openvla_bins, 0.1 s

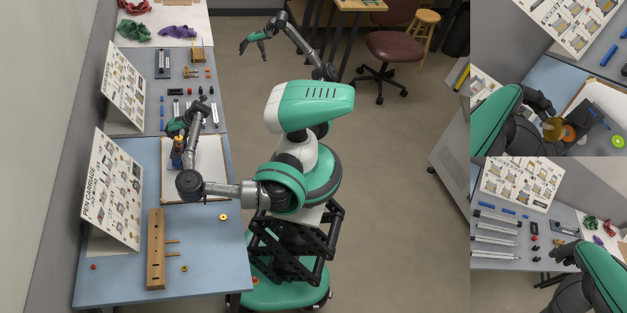R 83 -467 1748, -6 68 73, -92 -31 22, 96, tips 15 -12 123, 21 106 124, 4 106 125, -13 107 122, -28 104 102. L -244 -85 1622, -6 68 73, 97 22 -12, 36, tips 15 -20 124, 24 -71 126, 7 -71 125, -10 -43 56, -22 -42 51. Base. Camera 1286, 6 -68 -73

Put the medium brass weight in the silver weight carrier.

128 128 128 128 128 128 255 128 128 128 128 128 128 128 128 128 128 128 128 128 128 128 128 128 128 128 128 128 118 128 128 128 128 128 128 128 128 128 128 129 128 128 129 129 128 128 128
